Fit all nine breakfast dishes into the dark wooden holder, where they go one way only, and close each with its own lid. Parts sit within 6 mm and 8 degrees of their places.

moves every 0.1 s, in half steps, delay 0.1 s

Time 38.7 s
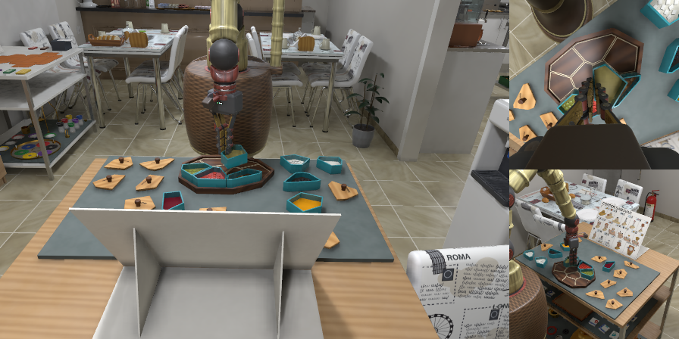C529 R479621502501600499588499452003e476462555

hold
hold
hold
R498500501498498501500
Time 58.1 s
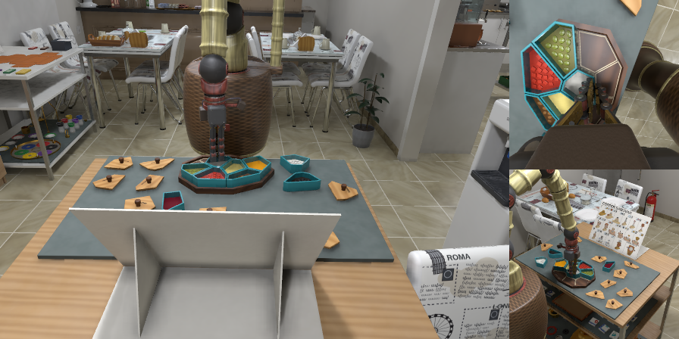C529 R470633513501600500475501597005e471467553

hold
hold
R500492504
R499486503
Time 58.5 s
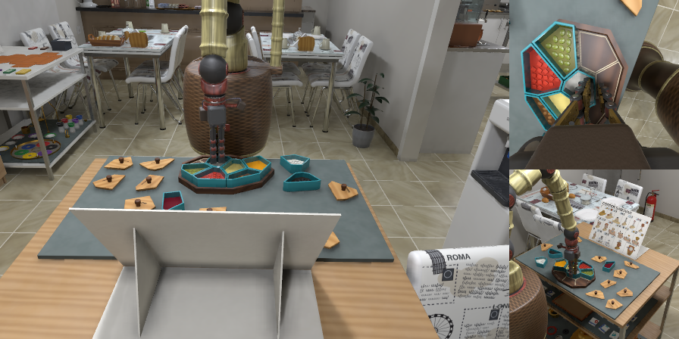C529 R470633512501600500475500597015e471467553

R499478503
R498470501
R504470500500498500500
R516476502500494500500
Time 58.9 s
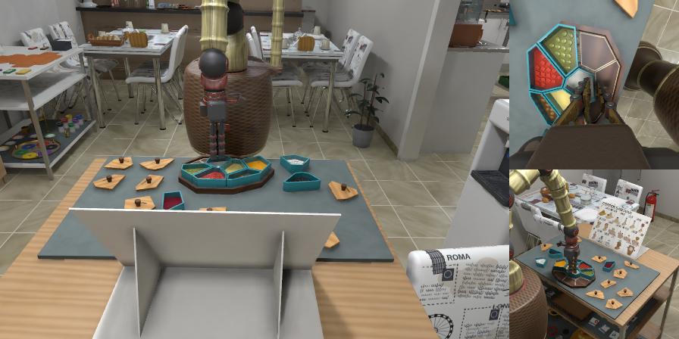C529 R471629512501600500475501597015e471465555

R533488505500490500500
R549494502500486500500
R569496502500480500500
R587496502500474500500
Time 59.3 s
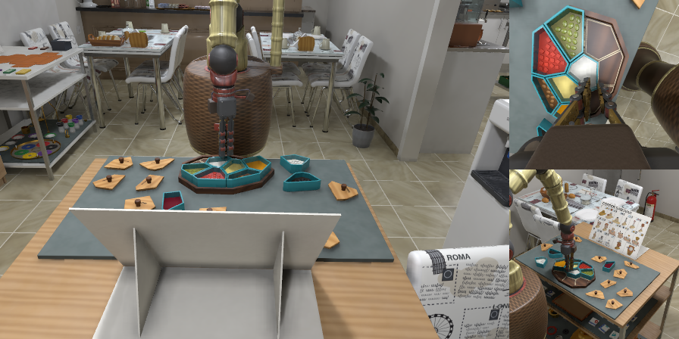C529 R479627513500600500467500594015e475463557

R600496503499470498500
R606498502499468498500
R608498501499466498500
R610498501499466498500
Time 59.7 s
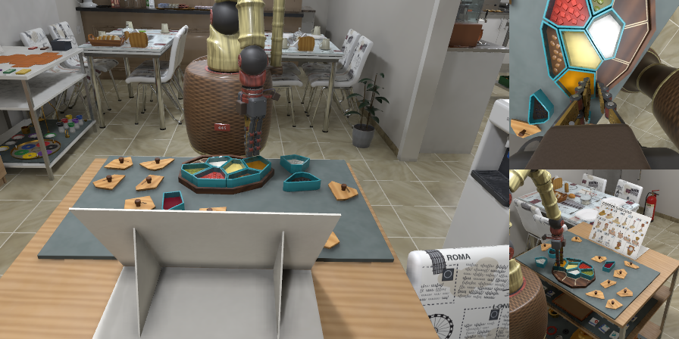C529 R501627513500600499447500585015e487463558

R613496502501468497500
R611496502501468497500
R604496501501468497500
R592496500499472498500
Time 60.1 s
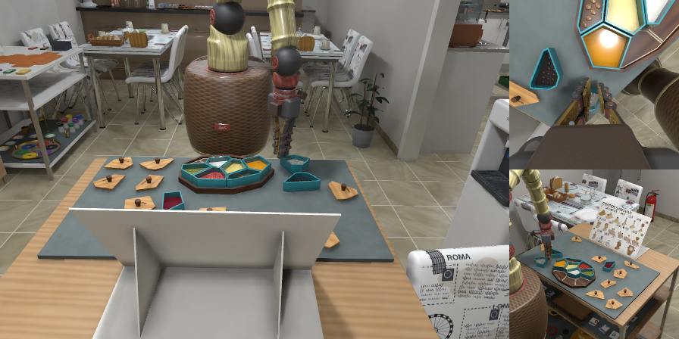C529 R524627513500600500428500569015e501465559

R577500500499476498500
R560504501501482497500
R540508502501488497500
R522512501499494498500
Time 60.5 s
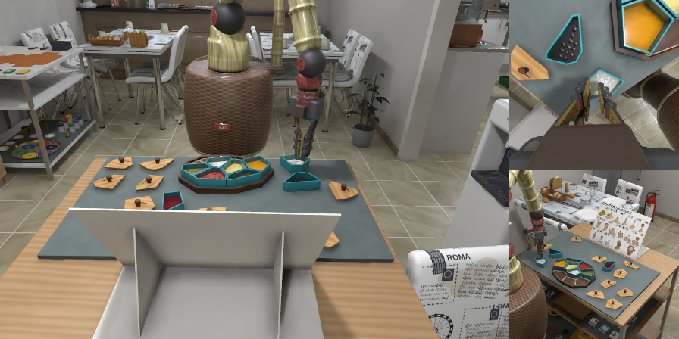C529 R540628513500600500418500557015e510468559

R508512503499496498500
R502510504
hold
R498500501
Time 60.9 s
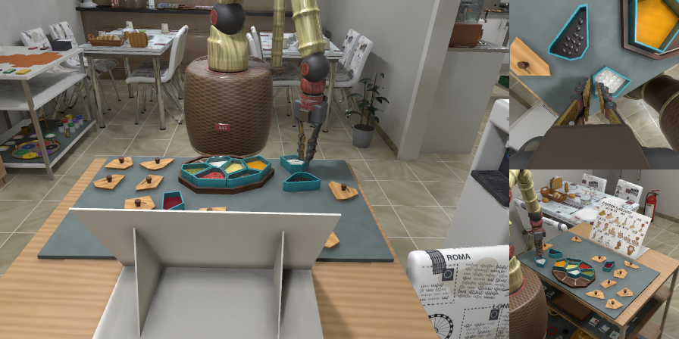C529 R542630513500600500416500555015e513471558

hold
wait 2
R499500503
R499506503
R497516503499502498500
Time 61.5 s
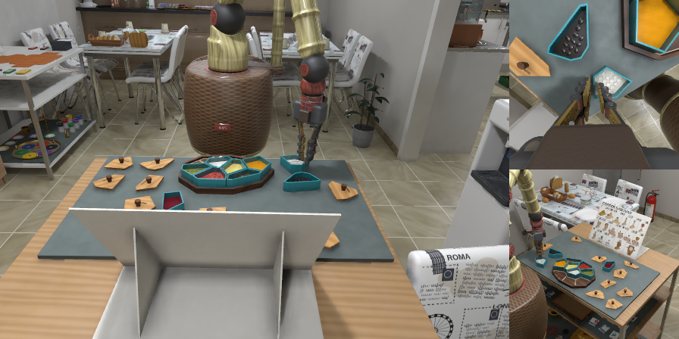C529 R542631513500600500417500555015e513471558

R497520503499502498485
R499516503
R500508500
R498504501
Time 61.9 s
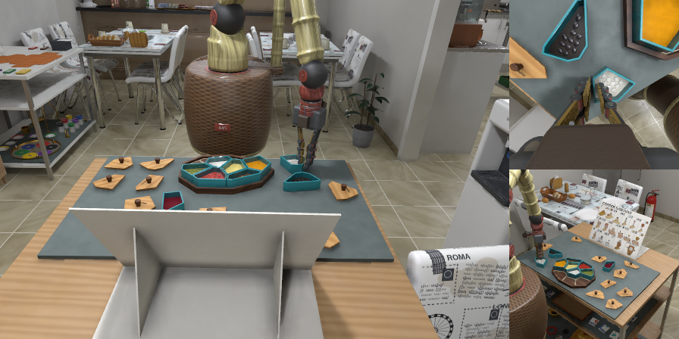C529 R542635513501600500417501556015e514474556

R497500503
hold
hold
hold
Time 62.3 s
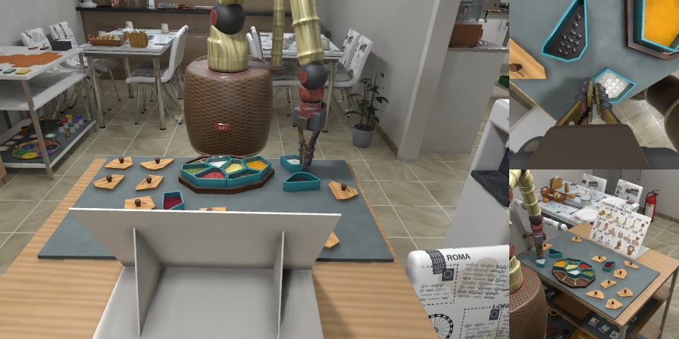C529 R542636513501600499417501556003e514475556

hold
hold
R496488502
R495476502500498500500
R487458501500494500500
